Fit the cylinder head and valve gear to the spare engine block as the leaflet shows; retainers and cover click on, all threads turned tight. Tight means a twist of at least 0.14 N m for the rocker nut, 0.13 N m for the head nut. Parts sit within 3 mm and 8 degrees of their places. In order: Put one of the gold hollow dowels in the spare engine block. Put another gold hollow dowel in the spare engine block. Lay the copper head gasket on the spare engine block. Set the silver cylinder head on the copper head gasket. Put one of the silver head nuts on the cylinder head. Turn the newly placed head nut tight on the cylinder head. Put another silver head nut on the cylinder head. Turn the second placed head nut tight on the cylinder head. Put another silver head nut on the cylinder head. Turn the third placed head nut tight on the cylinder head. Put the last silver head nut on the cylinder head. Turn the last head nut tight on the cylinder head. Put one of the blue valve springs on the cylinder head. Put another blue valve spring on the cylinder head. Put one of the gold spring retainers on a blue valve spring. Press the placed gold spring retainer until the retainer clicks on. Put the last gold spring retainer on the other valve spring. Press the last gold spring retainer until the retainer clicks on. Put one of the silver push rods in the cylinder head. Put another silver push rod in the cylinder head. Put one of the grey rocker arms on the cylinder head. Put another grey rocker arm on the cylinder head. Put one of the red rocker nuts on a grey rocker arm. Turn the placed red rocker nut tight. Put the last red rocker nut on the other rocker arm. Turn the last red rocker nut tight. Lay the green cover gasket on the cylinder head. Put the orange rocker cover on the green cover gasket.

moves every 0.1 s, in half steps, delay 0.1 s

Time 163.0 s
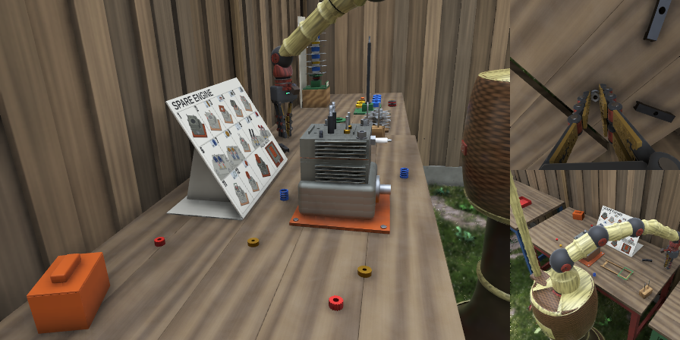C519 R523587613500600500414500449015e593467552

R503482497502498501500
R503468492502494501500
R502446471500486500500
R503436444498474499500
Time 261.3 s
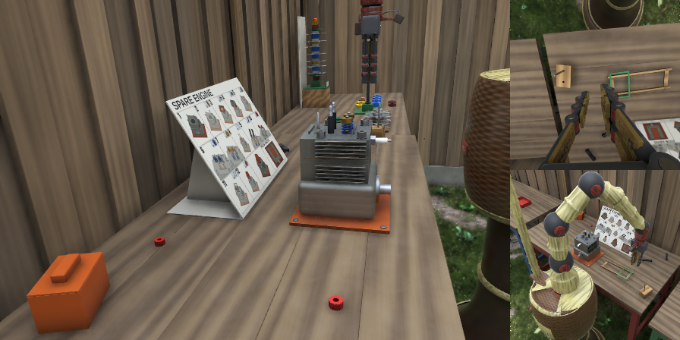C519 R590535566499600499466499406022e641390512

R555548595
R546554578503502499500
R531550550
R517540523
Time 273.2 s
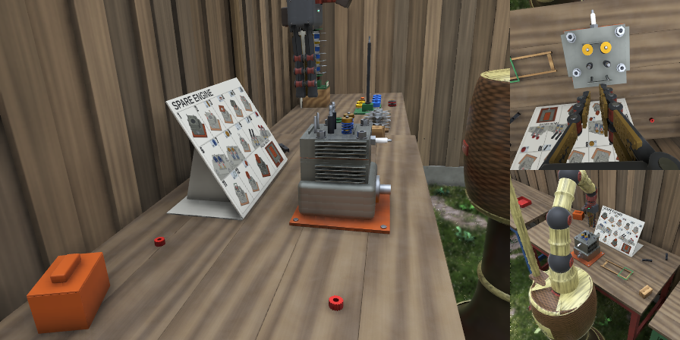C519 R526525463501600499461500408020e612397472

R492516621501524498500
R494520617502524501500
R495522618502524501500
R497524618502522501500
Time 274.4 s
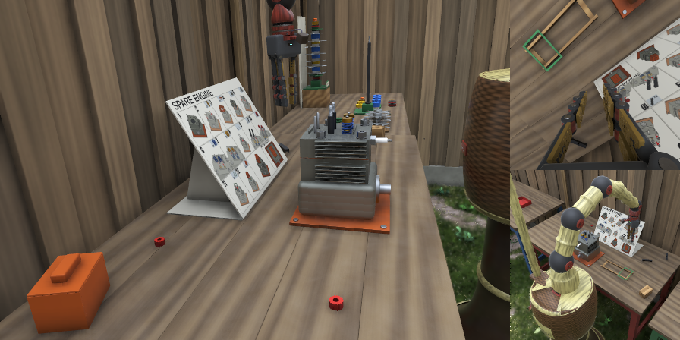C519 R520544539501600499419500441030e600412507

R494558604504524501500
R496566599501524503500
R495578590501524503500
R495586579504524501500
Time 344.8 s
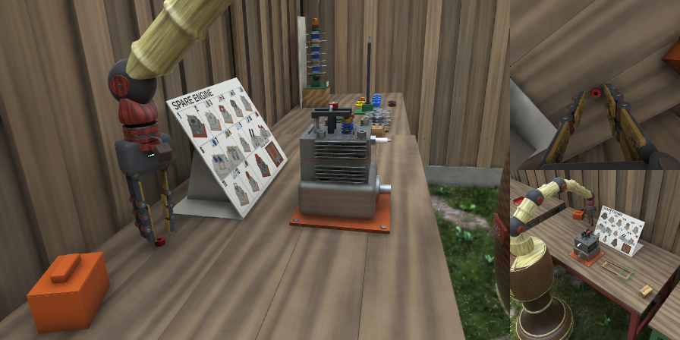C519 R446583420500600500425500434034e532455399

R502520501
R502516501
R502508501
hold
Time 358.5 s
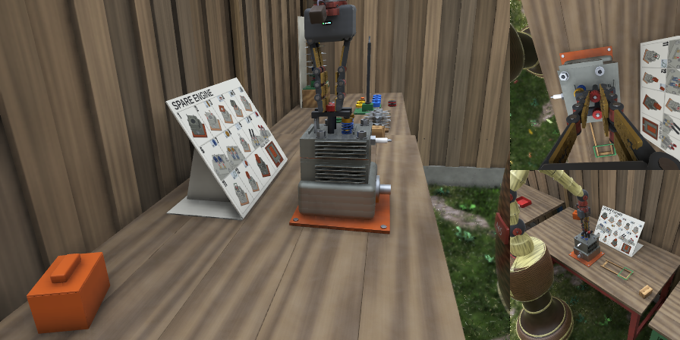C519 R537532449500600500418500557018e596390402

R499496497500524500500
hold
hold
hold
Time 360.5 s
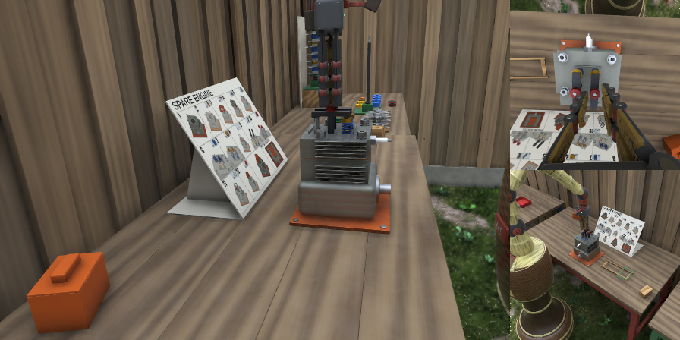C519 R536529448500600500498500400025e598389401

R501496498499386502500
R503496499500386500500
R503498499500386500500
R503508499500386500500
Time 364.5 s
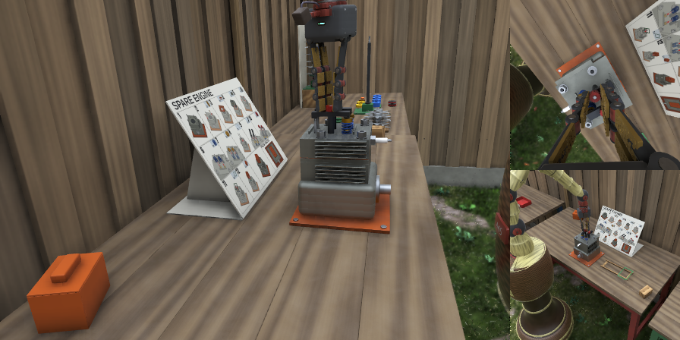C519 R536532449500600500432500573023e596390402

R503498497
R505496498
R503486499
R503476499500492500500
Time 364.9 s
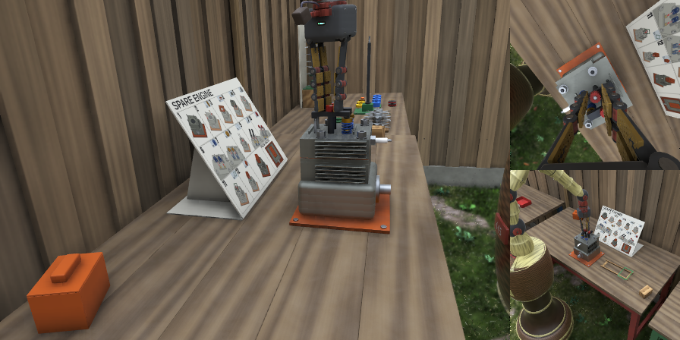C519 R536532448500600500431500573025e596390402

R501480498500452500500
R503490499500410500500
R502496501500390500500
R502498501500386500500
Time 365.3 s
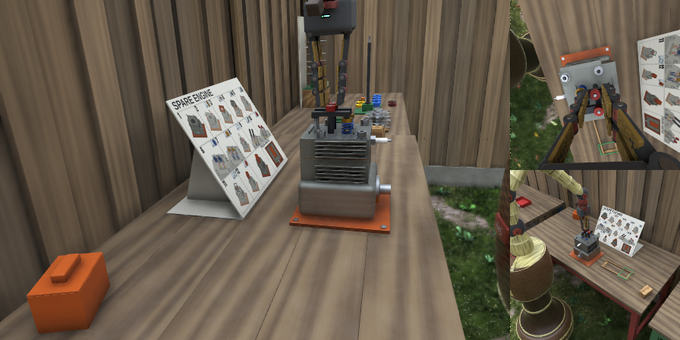C519 R536529448500600500407500535025e598389401

R503498499500386500500
R503496499500386500500
R501496498500386500500
R501496498498386499500
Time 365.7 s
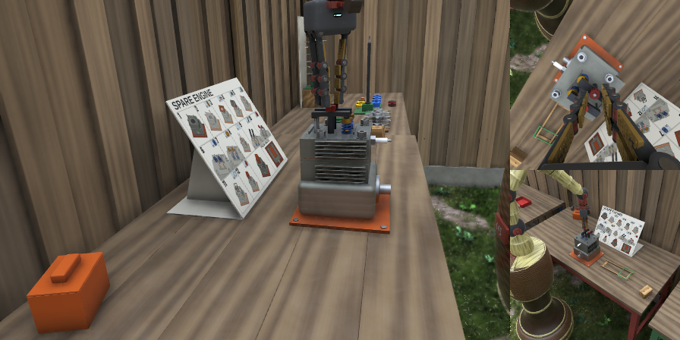C519 R536529448500600500412500453025e598389401

R502498501498386499500
R502498501499386502500
R503496499499386502500
R503496499500386500500
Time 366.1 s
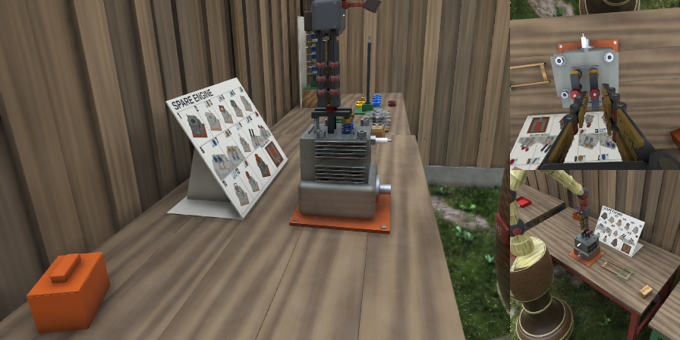C519 R536529448500600500477500403025e598389401

R501496498500386500500
R501498498500386500500
R500496500500386500500
R503498499499386502500
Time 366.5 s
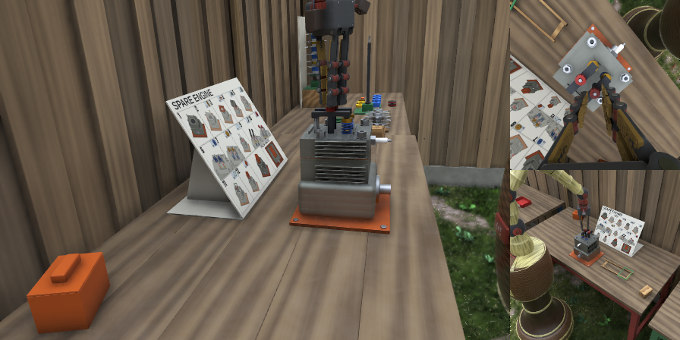C519 R536529448500600500558500419025e598389401

R503508499499386502500
R503518499500394500484
R501514498500432500500
hold
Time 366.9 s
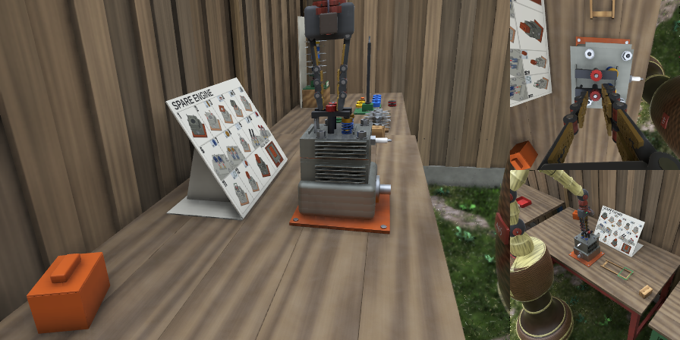C519 R536532448500600500599500484025e596390402

hold
hold
R503496499
hold
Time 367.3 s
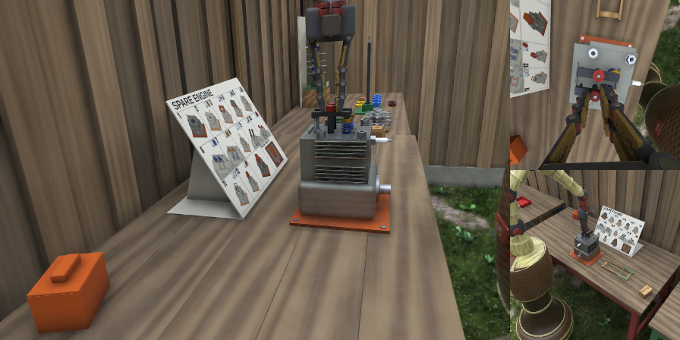C519 R536532448500600500599500488019e596390402

hold
hold
hold
R500496500500546500500
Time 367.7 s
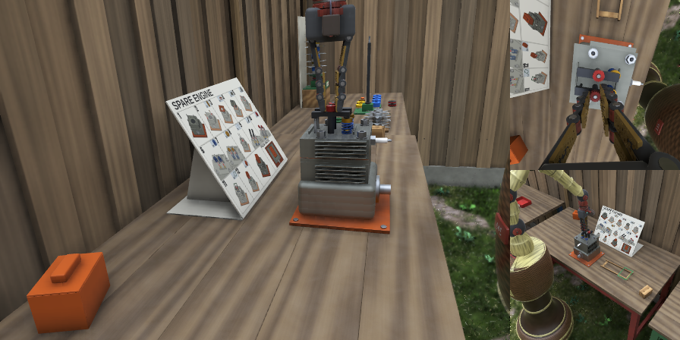C519 R536532448500600500599500488018e596390402

R500496500502594501500
R502496501502614501500
R503496499500614500500
R503496499500614500500
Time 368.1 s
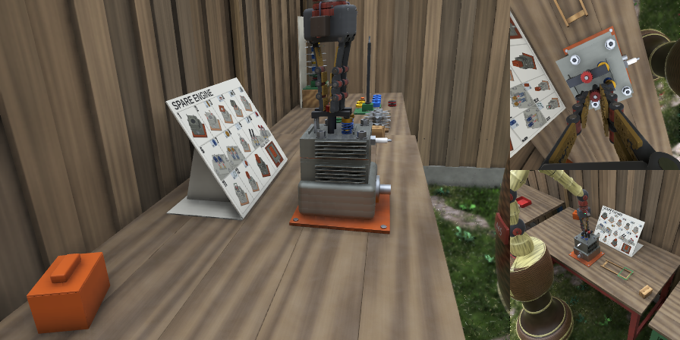C519 R536532448500600500571500430018e596390402

R503496499500614500500
R503496499500614500500
R503496499500614500500
R501496496500614500500
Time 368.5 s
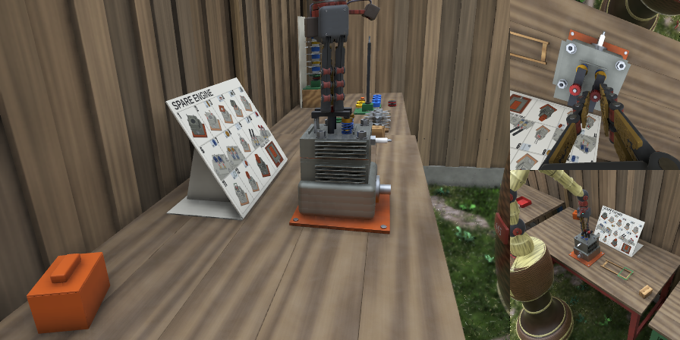C519 R536532449500600500495500400018e596390402

R501496496501614498500
R501496496501616498500
R501496496500616500500
R501496496502614501500
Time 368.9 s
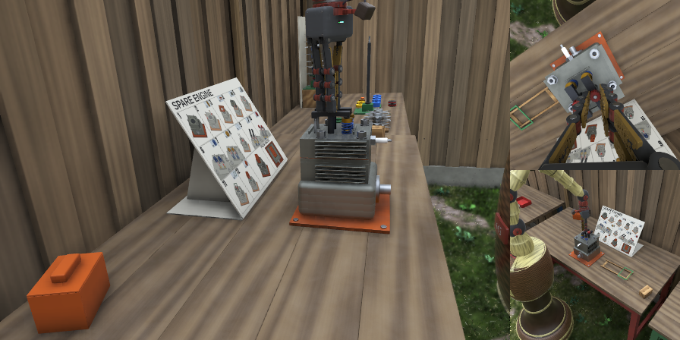C519 R536532449500600500415500448018e596390402

R501496496502614501500
R499496496500614500500
R499496496500614500500
R499496496500614500500
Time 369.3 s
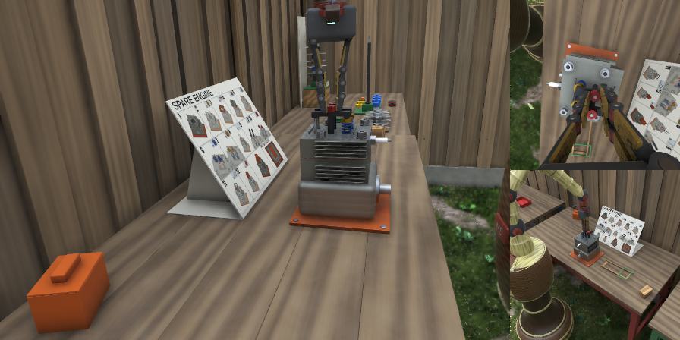C519 R537532449500600500404500530018e596390402

R499496496500606500510
R499496497500566500507
R499496497500524500500
hold
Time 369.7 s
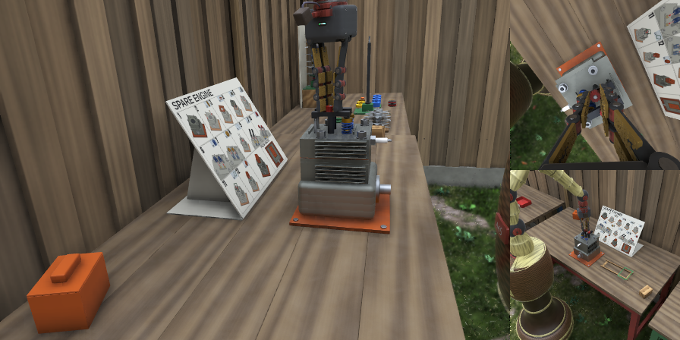C519 R537532449500600500431500573018e596390402

hold
hold
R503496497500500500500
R503486497
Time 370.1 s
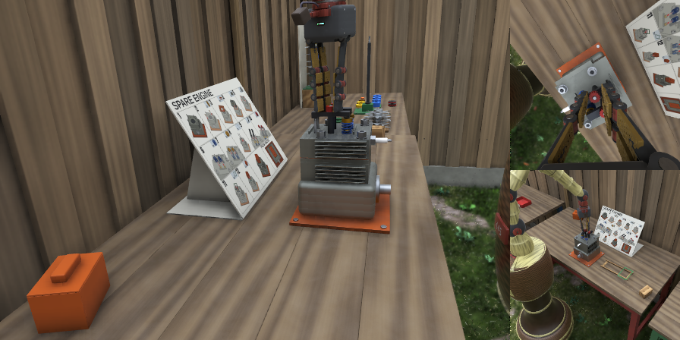C519 R536532448500600500431500573025e596390402

R503476499500492500500
R502480501500452500500
R503490499500408500500
R501496498500386500500
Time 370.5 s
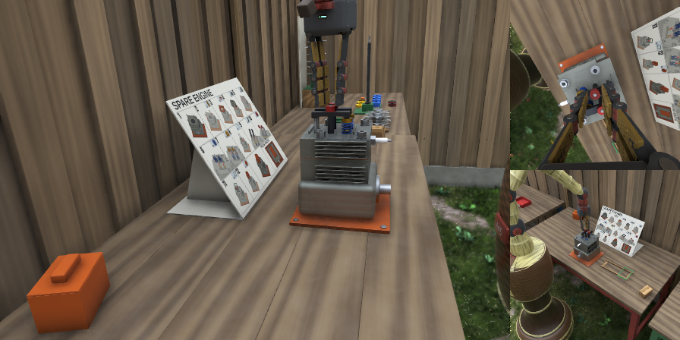C519 R536529448500600500416500554025e598389401

R500496500499384502500
R502496501499384502500
R503498499500382500500
R503498499500382500500
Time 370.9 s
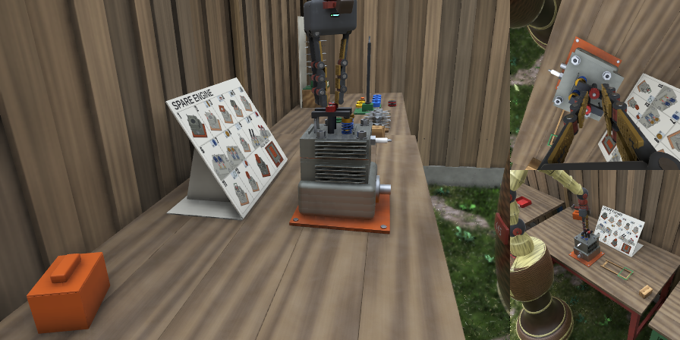C519 R536529448499600500404500471025e598389401

R503496499500384500500
R502496501500384500500
R503496499500384500500
R501498498500384500500
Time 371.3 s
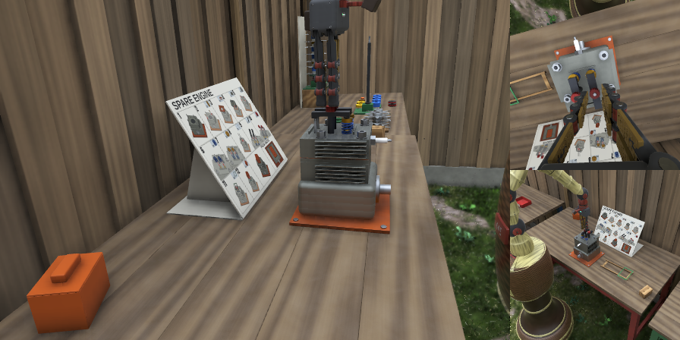C519 R536529449500600500461500408025e598389401

R501496498500382500500
R503496499500382500500
R503498499500384500500
R503510499500384500500
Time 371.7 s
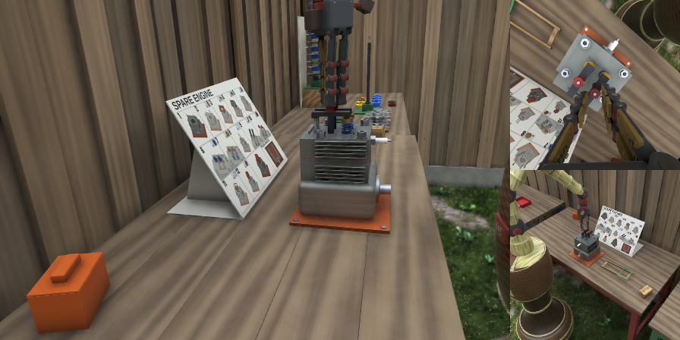C519 R536529448500600500546500411025e598389401

R500518500500390500484
R501512498500432500500
R501502498499476502500
hold
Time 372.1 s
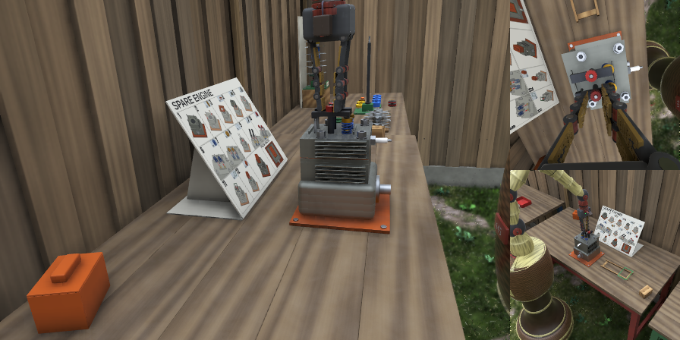C519 R536532448500600500589500455025e596390402

R504496499500500500500
hold
hold
R501498498
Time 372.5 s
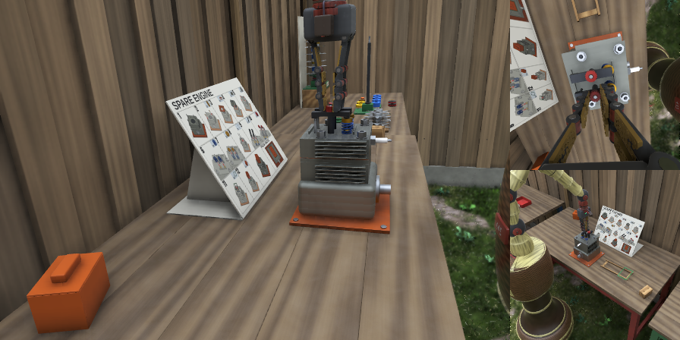C519 R536532449500600500589500455019e596390402

R501498498500508500500
R501498498500548500500
R501498498500592500500
R501498498500614500500
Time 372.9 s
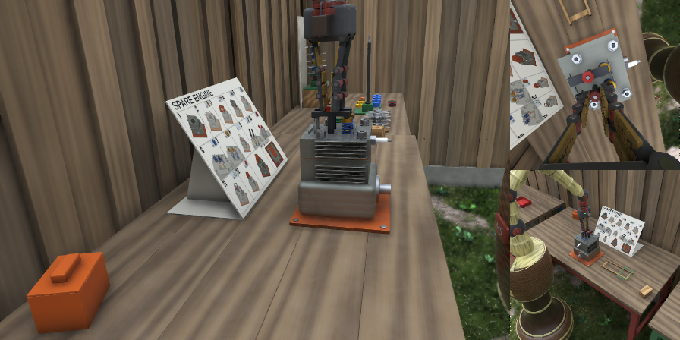C519 R536532449500600500576500435018e596390402

R501498498500618500500
R501498498500618500500
R501498498500616500500
R501498498501616498500
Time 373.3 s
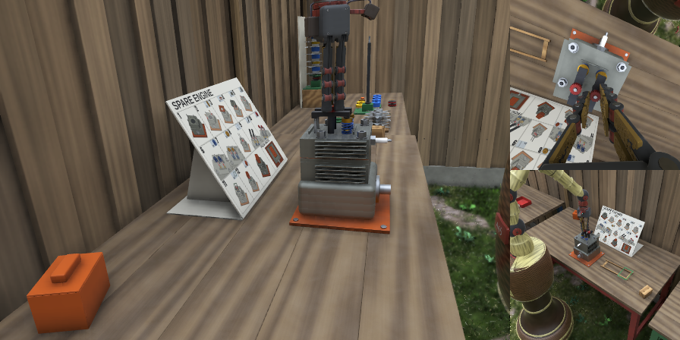C519 R536532449500600500500500400018e596390402

R501498496501618498500
R501498496502618501500
R501498496502618501500
R501498496500618500500
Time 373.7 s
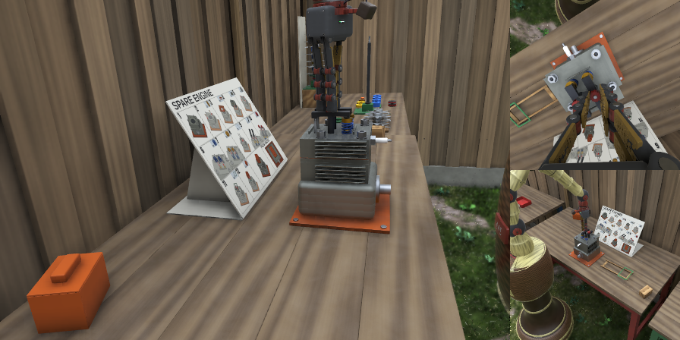C519 R537532449500600500424500436018e596390402

R499498497500618500500
R499498497500618500500
R499498497500618500500
R499498497502618501500
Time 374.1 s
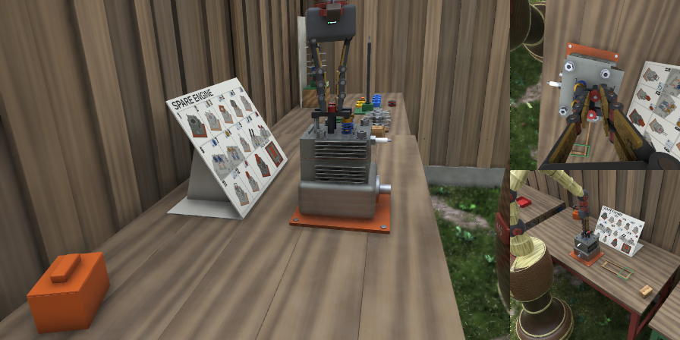C519 R537532449500600500402500517018e596390402

R499498497502610501510
R499498497500570500507
R499498497500526500500
hold
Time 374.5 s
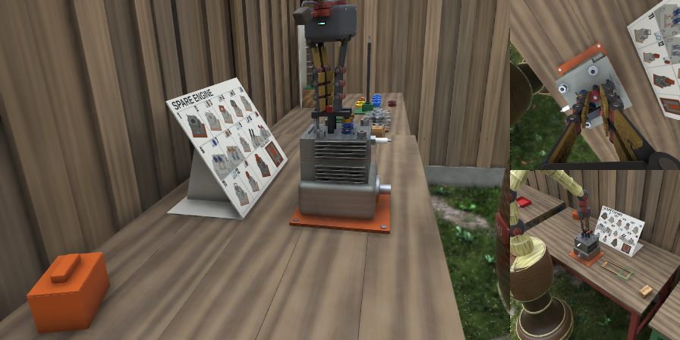C519 R536532448500600500431500572018e596390402

hold
hold
hold
hold
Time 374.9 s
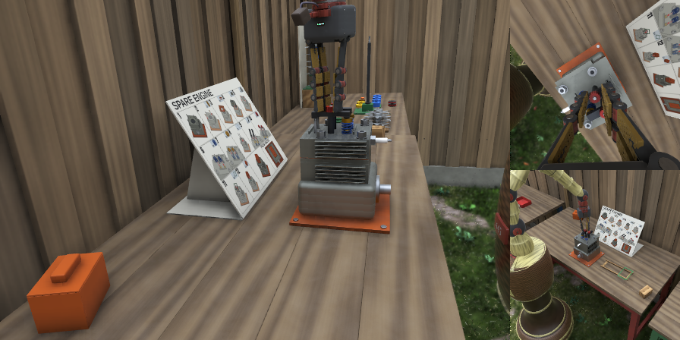C519 R536532448500600500431500572025e596390402

R503496499
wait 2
R503486499
R503476499500494500500
R503478499500462500500
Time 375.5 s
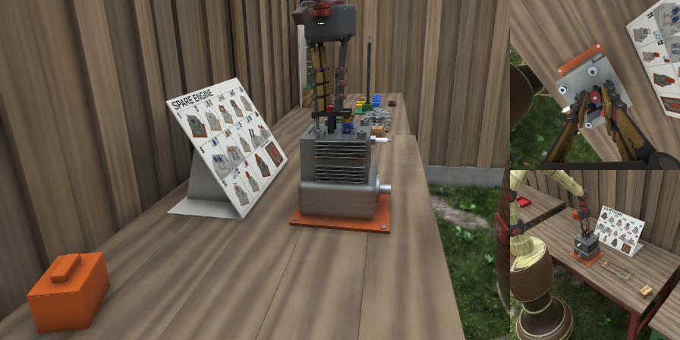C519 R536531448500600500431500572025e597390402

R503490499500426500500
R500496500500410500500
R500500500500408500500
R502508501500406500500
